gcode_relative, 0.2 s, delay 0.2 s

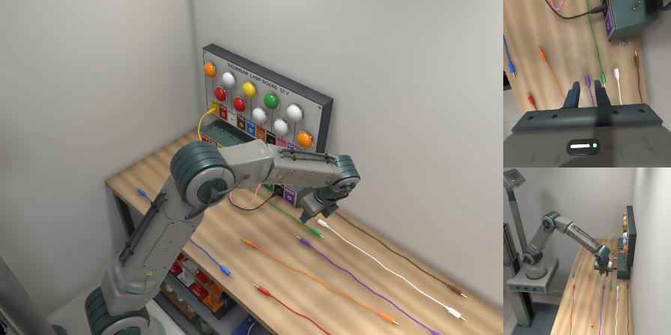R 586 -113 123, 4 31 -95, 99 -15 -1, 27. Base. Camera -47 -486 960, 54 50 -68, 69 -72 1

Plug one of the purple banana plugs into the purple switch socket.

G91 G1 X-0.6 Y-0.8 Z-24.6 A0.2 B0.0 C1.9 S27.3
